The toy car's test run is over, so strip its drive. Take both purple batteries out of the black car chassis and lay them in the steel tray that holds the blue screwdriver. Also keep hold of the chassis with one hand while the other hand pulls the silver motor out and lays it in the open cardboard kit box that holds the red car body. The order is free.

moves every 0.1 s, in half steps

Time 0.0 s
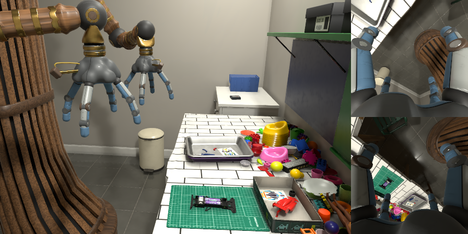C518 R445560428500600500512500599195t500390679i609500679m500609679r391500679e345494397 L469568534500600500488500401195t500610679i610500679m500390679r390500679e420507626

R498498503 L498498503
Ri503500499r497500499
Ri513500494r487500494
Ri523500489r477500489
Ri526500486r474500486 L497500501
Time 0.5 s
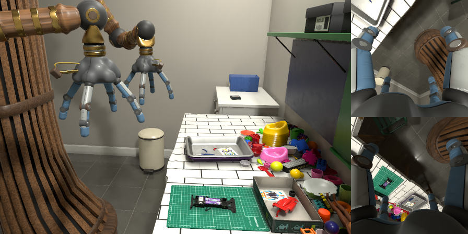C518 R445560428500600500512500599195t500390679i626500672m500609679r374500672e346494397 L469568534500600500488500401195t500610679i610500679m500390679r390500679e420507626

Ri522500486r478500486
Ri515500488r485500488
Ri509500492r491500492
hold
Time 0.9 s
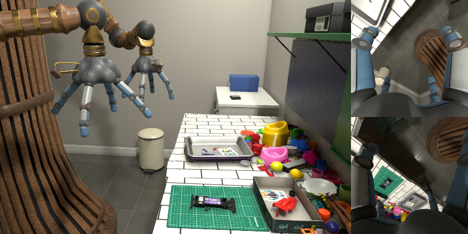C518 R445560428500600500512500599195t500390679i644500659m500609679r356500659e346494397 L468568534500600500488500401195t500610679i610500679m500390679r390500679e420508626

hold
Re500510512
Re496526530
Re494536543
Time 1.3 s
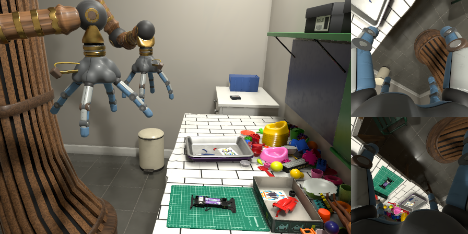C518 R445560428500600500512500599195t500390679i646500657m500609679r354500657e345496400 L468568534500600500488500401195t500610679i610500679m500390679r390500679e420507626

Re495538548
R499498502e497538549
Re499536548
Re501534549
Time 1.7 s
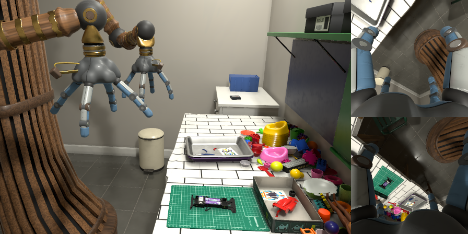C518 R445560428500600500512500599195t500390679i646500657m500609679r354500657e343504410 L468568534500600500488500401195t500610679i610500679m500390679r390500679e420508626

Re501530549
Re504530549
Re506528550
Re506526550
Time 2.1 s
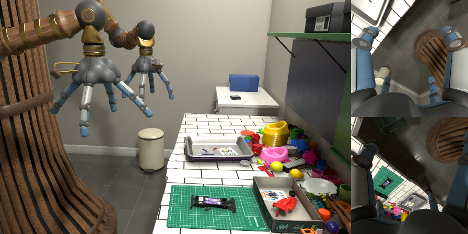C518 R445560428500600500512500599195t500390679i646500657m500609679r354500657e343511421 L468568534500600500488500401195t500610679i610500679m500390679r390500679e420508626

Re508524549
Re508524549
Re510524550
Re511522548
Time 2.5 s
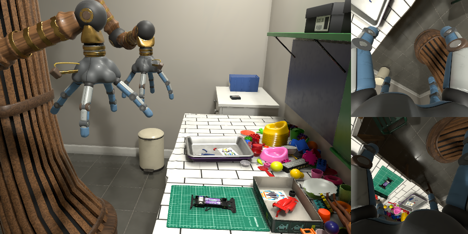C518 R445560428500600500512500599195t500390679i646500657m500609679r354500657e344516432 L468568534500600500488500401195t500610679i610500679m500390679r390500679e420507626

Re512518547
Re512516547
Re514516548
Re515516546
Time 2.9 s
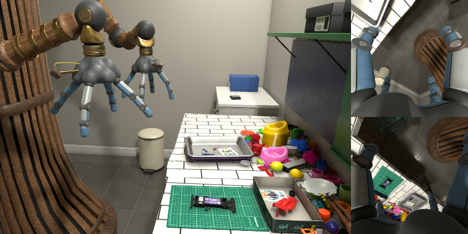C518 R445560428500600500512500599195t500390679i646500657m500609679r354500657e346519442 L468568534500600500488500401195t500610679i610500679m500390679r390500679e420507626

Re514514543
Re513510540
Re514510539
Re515510537
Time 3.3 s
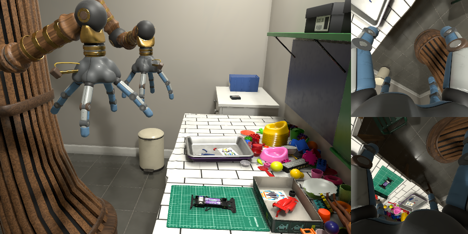C518 R445560428500600500512500599195t500390679i646500657m500609679r354500657e348521450 L468569534500600500488500401195t500610679i610500679m500390679r390500679e420507626

Re515508534
Re514506531 L499498502
Re513506529
Rt500501500e513506526 Lt500499500i499500500m500501500r501500500
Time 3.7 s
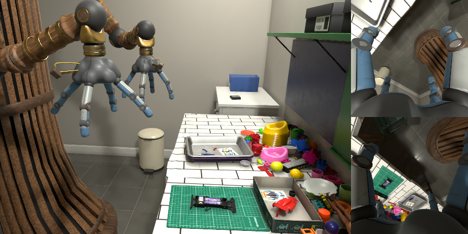C518 R445560428500600500512500599195t500390679i646500657m500609679r354500657e350523457 L469568534500600500488500401195t500610679i610500679m500390679r390500679e420507626

R506498501t500506500m500494500 L505498496496506500500t500495500i495500500m500505500r505500500
R518496501t500512500m500489500 L514494488491518499500
R531496502t500511500m500489500 L527492478488530500500t500496500i495500500m500505500r505500500
R541496501498500499500t500509500m500489500 L538490471484538500500t500497500i496500500m500504500r505500500
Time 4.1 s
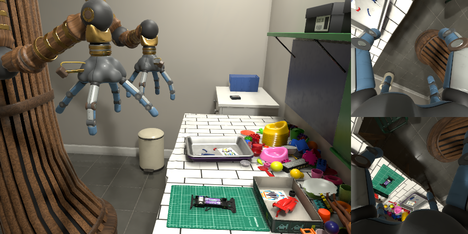C518 R449560428500600500512500599178t500401679i646500657m500599679r354500657e357524462 L472568531499600495475495403189t500605679i604500679m500396679r396500679e423506626

R549494503t500506500m500489500 L545490466479544497500t500497500i495500500m500505500r505500500e542472508
R554494504t500505500m500489500 L548488461475548495500t500497500i496500500m500504500r504500500e543468509
R556492503499500497500t500505500m500489500 L550486462475550492500t500497500i496500500m500504500r504500500e541470505
R556492500t500507500m500489500 L550486462473550491500t500497500i496500500m500504500r504500500e537474503
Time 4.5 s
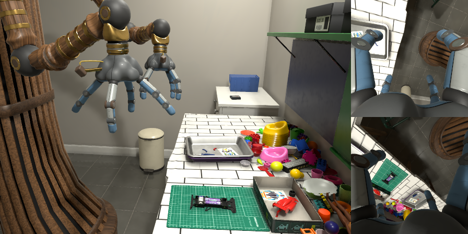C518 R463559428501600501512499599156t500410679i646500657m500585679r354500657e373523473 L484565521497597477439480424178t500600679i598500679m500402679r402500679e433499627

R554492499t500507500m500489500 L549488459474550489500t500497500i496500500m500504500r504500500e535476500
R555494502t500508500m500489500 L549486459473548487500t500497500i496500500m500504500r504500500e533476496
R557494501497502498500t500508500m500489500 L549486459472548484500t500497500i496500500m500504500r504500500e529478494
R556494500t500508500m500489500 L551488460472546481500t500496500i496500500m500504500r504500500e529480489
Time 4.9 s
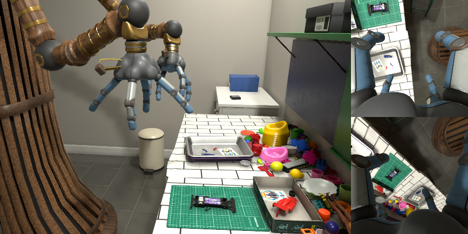C518 R476558428502600500513500599132t500420679i646500657m500572679r354500657e389519481 L495562511495592460413476456169t500596679i593500679m500407679r407500679e440494626

R555492502499500497500t500508500m500488500 L551488460473546479500t500496500i496500500m500504500r504500500
R555492502499500497500t500508500m500488500 L549488459472544477500t500496500i496500500m500504500r504500500
R556492500t500508500m500488500 L549488459473542475500t500497500i496500500m500504500r504500500
R556492500t500510500m500487500 L549488459474542473500t500497500i496500500m500504500r504500500
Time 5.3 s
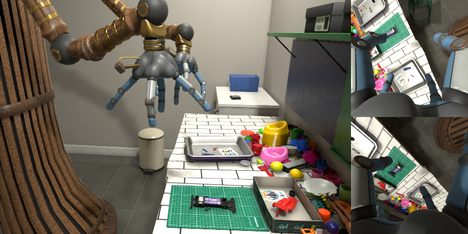C518 R489556428502600500512500599108t500430679i646500657m500558679r354500657e402514484 L507560501493583445401487493160t500591679i589500679m500411679r412500679e446490622

R556492500498500496500t500511500m500487500e556472512 L549488459472542472500t500497500i496500500m500504500r505500500
R556494500t500512500m500487500e554470511 L549488459472540469500t500496500i496500500m500505500r505500500
R555494502t500512500m500487500 L549488459471538467500t500496500i495500500m500505500r505500500
R554492499t500513500m500487500 L549488459472536465500t500496500i495500500m500505500r505500500
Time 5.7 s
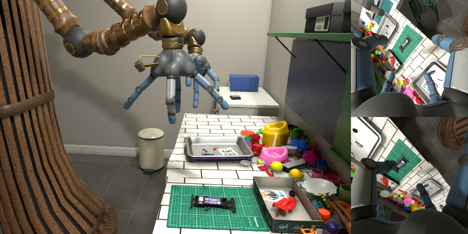C518 R502555428503600500512500599078t500445679i646500657m500542679r354500657e413508486 L518557492491572431404512524150t500587679i584500679m500417679r417500679e450489614

R556492500499500497500t500513499m500487499 L549490459472534465500t500496500i495500500m500505500r505500500
R556492500t500513499m500486499 L549490459473532463500t500496500i495500500m500505500r505500500
R550494502t500513500m500487500 L544490461475528464500t500496500i495500500m500505500r505500500
R544494500499500497500t500511500m500488500 L538490467477524468500t500496500i495500500m500505500r505500500
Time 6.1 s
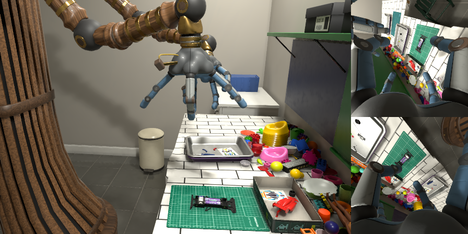C518 R513554428503600500512500599050t500459679i646500657m500529679r354500657e423502485 L528555483490560421417538540141t500582679i579500679m500422679r422500679e454487601

R535494500t500511500m500494500 L531490472481520473500t500496500i495500500m500505500r505500500
R528492503499500497500t500512500m500494499e530476501 L522492478484514476500t500496500i495500500m500505500r505500500
R520494502t500512500 L516494484488508481500t500496500i495500500m500505500r505500500
R512496503t500512500m500497500 L511496490492506486500t500496500i495500500m500505500r505500500
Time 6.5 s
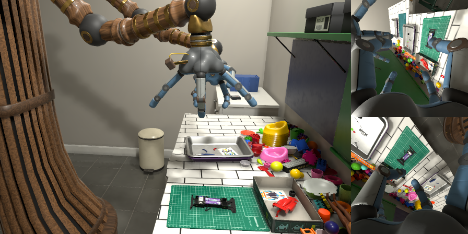C518 R520554428504600500512500599027t500474679i646500657m500521679r354500657e429497485 L535554478490552415430557543131t500577679i573500679m500427679r428500679e456485591

R508496502t500505497i498500502m500488495r502500502 L506494494495504493500t500496500i495500500m500505500r505500500
R506496501t500502500i501500500m500499500r499500500 L502496497498502496500t500495500i495500500m500505500r505500500
Rt500503499i500500501m500496498r500500501 Lt500495500i495500500m500505500r505500500
Rt500510496i494500505m500490494r506500505 L497496501499500497500t500495500i495500500m500505500r505500500
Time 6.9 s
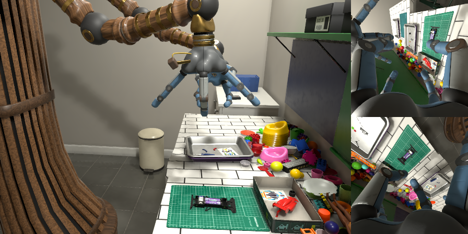C518 R522553428505600499512500599014t500481678i646500657m500515677r354500657e430496484 L536553476490550414434561543118t500571679i567500679m500434679r434500679e457484588

Rt500501501i499500500m500503502r501500500 Lt500495500i495500500m500505500r505500500
Rt500501499i500500499m500498499r500500499 L496498502500500500500t500495500i495500500m500505500r505500500
Rt500495503i505500496m500509505r495500496 Lt500495500i495500500m500505500r505500500
Lt500495500i495500500m500505500r505500500
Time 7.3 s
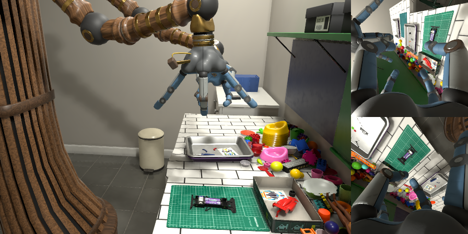C518 R522553428505600499512500599011t500483677i640500663m500513676r360500663e430496484 L536553476490550414434561543108t500566679i562500679m500438679r439500679e457484588

Rt500498502 Lt500495500i495500500m500505500r505500500
Ri504500496m500502501r496500496 Lt500495500i495500500m500505500r505500500
L495496501t500495500i495500500m500505500r505500500
R496496502 L492494502t500495500i495500500m500505500r505500500
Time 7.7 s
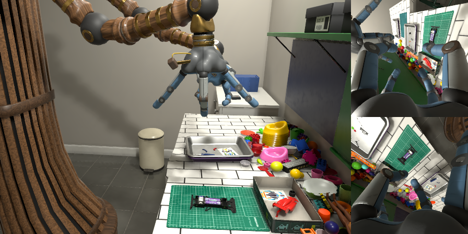C518 R522553428505600499512500599018t500481679i642500661m500518679r358500661e430496484 L536553476490550414434561543094t500559679i556500679m500445679r445500679e457484588

Ri505500496r495500496 Lt500495500i495500500m500505500r505500500
R495498501i503500497r497500497 Lt500494500i495500500m500505500r505500500
Ri504500496r496500496 L495496504t500494500i495500500m500505500r505500500
R497498501i501500499r499500499 Lt500494500i495500500m500505500r505500500
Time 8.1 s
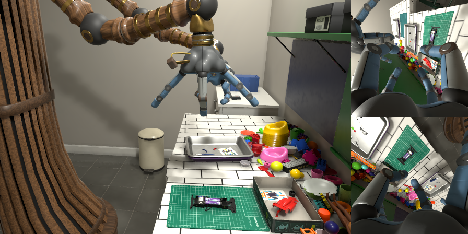C518 R521553428505600499512500599018t500481679i645500658m500518679r355500658e430497484 L536553477490550414434561543081t500552679i550500679m500451679r451500679e457484589

Lt500494500i495500500m500505500r505500500
Lt500494500i495500500m500505500r505500500
L497496501t500494500i495500500m500505500r505500500
Re507500500 Lt500495500i495500500m500505500r505500500e511494493
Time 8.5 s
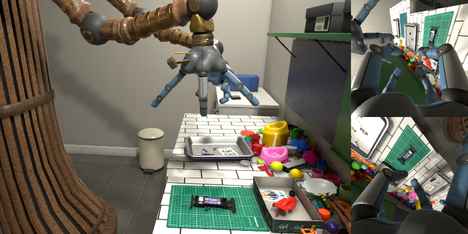C518 R521553428505600499512500599018t500481679i646500658m500518679r354500658e430497484 L536553477490550414434561543070t500545679i545500679m500456679r456500679e457484589

R497496501 Lt500495500i495500500m500505500r505500500
Re510506499 Lt500495500i495500500m500505500r505500500e506504497
Re510508499 Lt500495500i495500500m500505500r505500500e505510499
Re510512499 Lt500495500i495500500m500505500r505500500e506514501
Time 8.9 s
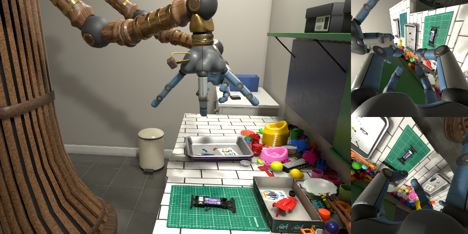C518 R521553428505600499512500599018t500481679i646500658m500518679r354500658e430499485 L536553477490550414434561543056t500538679i538500679m500462679r463500679e458487591

Re512510500 Lt500495500i495500500m500505500r505500500e506512501
Re512512500 Lt500495500i495500500m500505500r505500500e506514501
Re513514498 Lt500495500i494500500m500506500r505500500e506518501
Re514516499 Lt500495500i494500500m500506500r506500500e508520502
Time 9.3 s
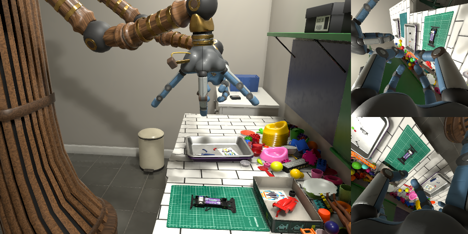C518 R521553428505600499512500599018t500481679i646500658m500518679r354500658e431503485 L536553477490550414434561543044t500532679i532500679m500468679r468500679e458491594

Re514518499 L496496502t500495500i494500500m500506500r506500500e509522505
Re514520499 Lt500495500i494500500m500506500r506500500e509524505
Re514522499 Lt500495500i494500500m500506500r506500500e509524505
Re517522498 Lt500495500i494500500m500506500r506500500e509526505
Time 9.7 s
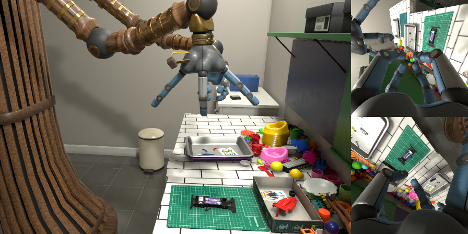C518 R521553428505600499512500599018t500481679i646500658m500518679r354500658e433509486 L536553477490550414434561543031t500525679i525500679m500475679r475500679e459498598

Re517522498 Lt500495500i494500500m500506500r506500500e510528503
R499496502e517522498 Lt500495500i494500500m500506500r506500500e510526503
Re517522498 Lt500495499i494500499m500506499r506500499e510524503
R497498501e517522498 L497496501t500494499i493500499m500507499r506500499e511524502
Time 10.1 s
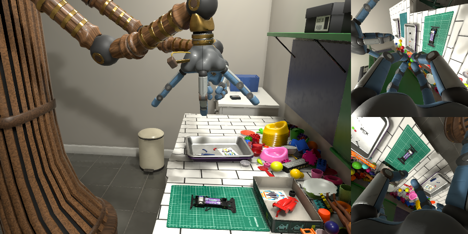C518 R521553428505600499512500599018t500481679i646500658m500518679r354500658e436515486 L536553477490550414434561543018t500519679i518500679m500482679r482500679e460505601

Re517522498 Lt500495500i494500500m500506500r506500500e511526502
Re517522498 Lt500496500i495500500m500505500r505500500e511526502
Re518522497 Lt500496501i495500500m500506500r505500500e511526502
Re520516505 Lt500495500i494500499m500506499r506500499e511524502
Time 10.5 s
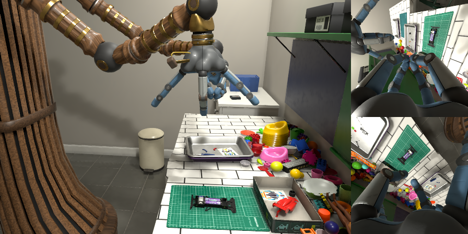C518 R521553428505600499513500599018t500481679i646500658m500518679r354500658e439521486 L536553477490550414434561543007t500514679i513500680m500488680r487500680e461511604

Re526508515 Lt500495500i494500499m500506499r506500499e511524502
R499496502e530500524 Lt500494499i493500499m500506499r507500499e512524500
Re529500526 Lt500493499r506500499e512524500
Re528500523 Lt500495497i492500496m500508496r508500496e512524500
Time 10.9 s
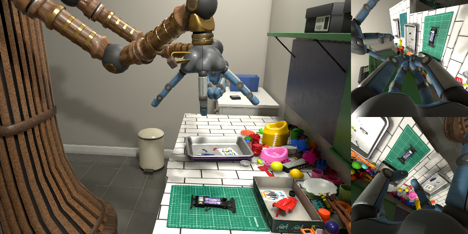C518 R521553428505600500512500599018t500481679i646500658m500518679r354500658e444523491 L536553477490550414434561543004t500512681i511500681m500488681r489500681e463517606

Re526500522 Lt500493496i490500495m500511495r510500495e512524500
Re526498520 Lt500493496r510500495e512524500
Re522500518 Le512524500
Re521502515 Le513524498
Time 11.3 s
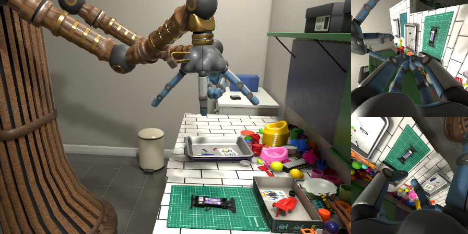C518 R521553429505600500512500599018t500481679i646500658m500518679r354500658e449523496 L536552477490550414434561543002t500511680i511500681m500489681r489500681e465523608

Re522502513 L497498501r509500495e513524498
Re521502512 Lm501509495e513524498
R497500501e520504509 Li491501495r509501495e511522497
Re518504508 Lt500494497e511522497
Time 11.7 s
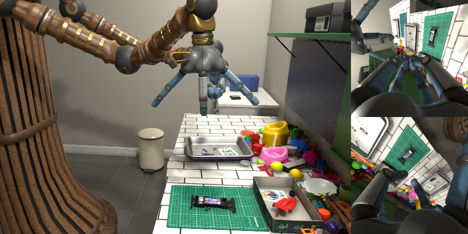C518 R521553429505600499512500599018t500481679i646500658m500518679r354500658e453525499 L536552477490550414434561543002t500511680i511500681m500489681r489500681e467529609

Re515502506 Le511520497
R498498499e513500505 Li492501495m500509495r508500495e509516496
Re512500503 L497498501t500494496m500508495e507512495
Re511500502 Le507512495
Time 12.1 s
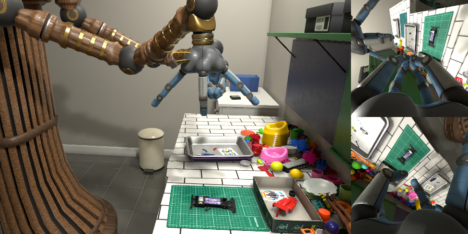C518 R521553428505600499512500599018t500481679i646500658m500518679r354500658e456525501 L536552477490550414434561543002t500512680i511501680m500489681r489500681e469533610

Re508502502 Le509510493
Re506500501 Le507510492
Re506500501 Le505508491
L498500499
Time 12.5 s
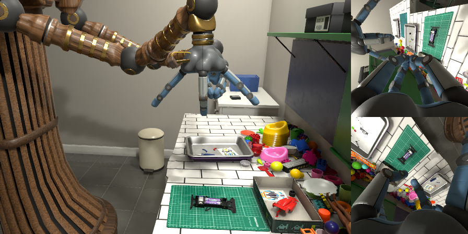C518 R521553428505600499512500599018t500481679i646500658m500518679r354500658e457526502 L536552477490550414434561543003t500512680i511501680m500489681r489500680e469535610

Re504500498 Li493500496e504504493
Lt500495497m501507496r507501496
hold
R497500501
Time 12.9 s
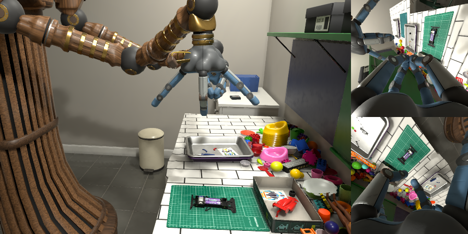C518 R521553428505600499512500599018t500481679i646500658m500518679r354500658e458526502 L536552477490550414434561543003t500512680i511501680m500489680r489501680e470536610

hold
Li493501496r507500496
Lm500507496
Lt500495497
R498502499 L497502501
R498512499e502512497 L496512500e501512494
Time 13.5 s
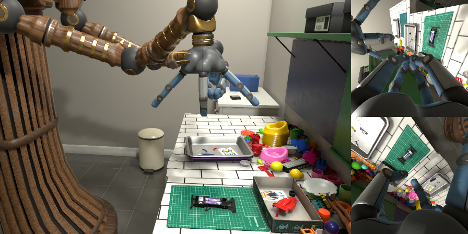C518 R522554428505600499512500599018t500481679i646500658m500518679r354500658e457526502 L536553477490550414434561543003t500512680i511501680m500489680r489501680e470536610

R497524498e502524497 L496524500m500506496r506500496e504526493
R497534501e502536497 L497534501i494500496e504536493
R499542502e501542498 L500540500m501506496e502540492
R497550501e499548497 L498550499t500496497e501546491
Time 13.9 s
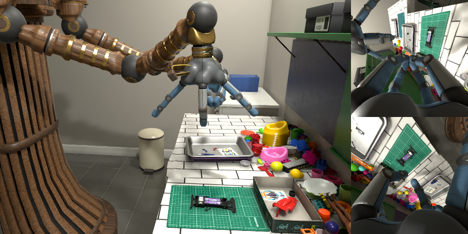C518 R521563429505600499512500599018t500481679i646500658m500518679r354500658e457534502 L536562477490550414434561543003t500512679i511500679m500489680r489500679e470544610

R497552498e499548497 L497552501e499548490
R497546498e500544496 L497546501e500544493
R497540501e502540497 L496540500m500506497e502540492
R497538501e502540497 L496538500i494501497e502540492
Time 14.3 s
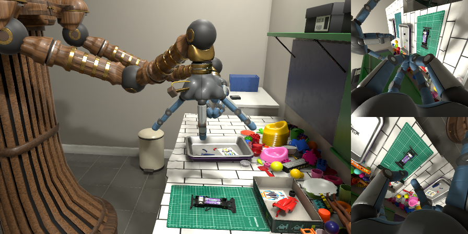C518 R521572428505600499512500599018t500481679i646500658m500518679r354500658e457544502 L536571477490550414434561543003t500512679i511501679m500489679r489500679e469554610

R498536499e502538497 L497536501e502538492
R498536499e502538497 L498538499t500500499i499501500m500501500r501500500e502538492
R498538499e502540497 L498540499t500499500e502538492
R497540501e501542498 L497540501m500501499e502540492
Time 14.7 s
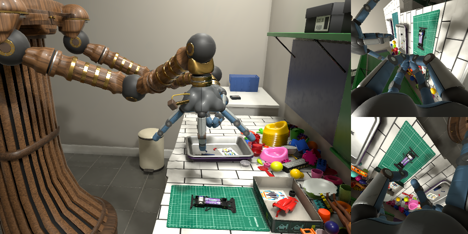C518 R521582428505600499512500599018t500481679i646500658m500518679r354500658e457553502 L536582477490550414434561543006t500513679i512501680m500488680r488500680e469563610

R497540501e501540498 L497538501r502500499e501540494
R497538501e502538497 L497536501t500497499e501538494
R498534499e502536497 L497534501m500502499e502536492
R498534499e502536497 L498536499i497501499m500498499e502536492
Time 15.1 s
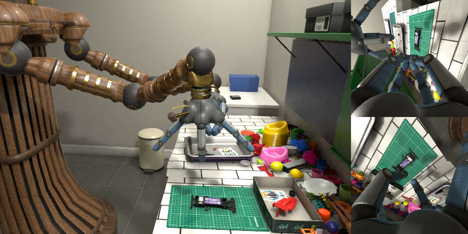C518 R521590428505600499512500599018t500481679i646500658m500518679r354500658e457561502 L536590477490550414434561543005t500513680i512501680m500488680r488500680e469572610

R498538499e502538497 L497538498t500497499e502538492
R497540501e502540497 L497538501r499501499e501538494
R497534501e502538497 L497534501t500498499i500501499m499498500e503536495
R498524499e505532496 L497524501t500499497i496501496m499504497r504501496e506532494
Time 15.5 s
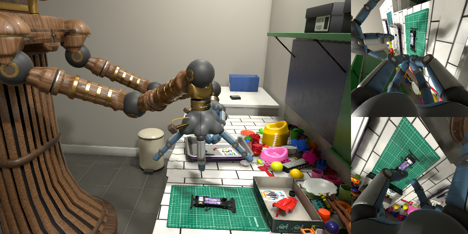C518 R521598429505600499512500599018t500481679i646500658m500518679r354500658e457570502 L535598477490550414434561543007t500512680i512501680m500486679r487500680e469580610

R498512499 L498512499r505501497e506518494
hold
L497498501m500503499
Lm500503499
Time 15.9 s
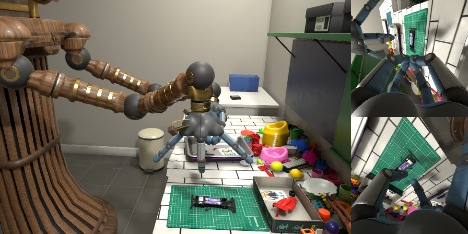C518 R521599428505600499512500599018t500481679i646500658m500518679r354500658e458572502 L535599477490550414434561543006t500513678i511501678m500487678r489501678e470582611

hold
hold
Lm499503499
hold
hold
hold
Lr504501498
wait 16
Li496501498
hold
hold
hold
hold
R498508499e499496506 L500506479
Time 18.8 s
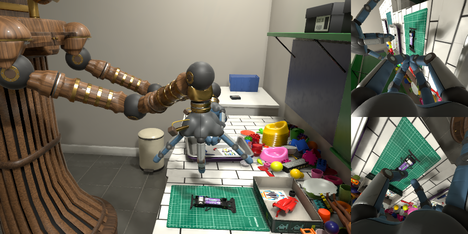C518 R521600428505600499512500599018t500481679i646500658m500518679r354500658e458572502 L536599477490550414434561543006t500514678i511501678m500488678r489501678e470583611

R498518499e499494509 L502514457
R498526499501502498500e499492513 L502520437
R497532498e499488518 L507524425
R497536498e498486520 L508528415
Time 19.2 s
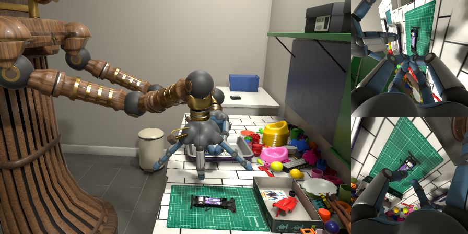C518 R521607428506600500513499599018t500481679i646500658m500518679r354500658e457570506 L537605462489550414434561544006t500514678i511501678m500488678r489501678e472581599

R498540499e499486518 L507530409
R498542499e498490515 L506532406
R498540499e496502507 L506532411
R497534501e495512501 L502536422
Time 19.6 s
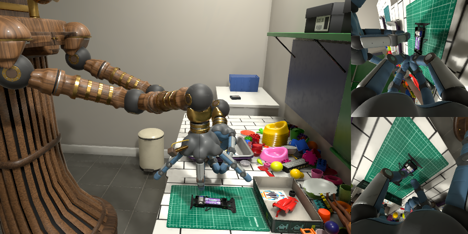C518 R521616428505600500513499599018t500481679i646500658m500518679r354500658e457569509 L539612442489550414434561544006t500514678i511501678m500488678r489501678e473578579

R497530501 L498538436
R499524502 L496534451
R499518502 L495530465
R499512502 L494524478
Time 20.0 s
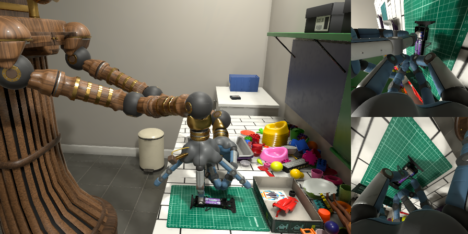C518 R522621428505600500513500599018t500481679i646500658m500518679r354500658e455572509 L538620432489550414434561544006t500514678i511501678m500488678r489501678e470577565

R497508501 L495514485
R497504501 L496508491
R497502501 L496504495
hold
